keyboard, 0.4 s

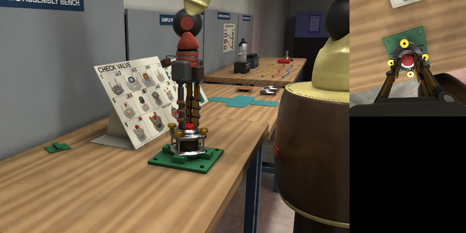R 36 271 961, 0 100 0, 60 0 80, 37. Base. Camera 390, 0 26 97, 100 0 0

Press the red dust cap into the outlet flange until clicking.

> d1 f4 x8
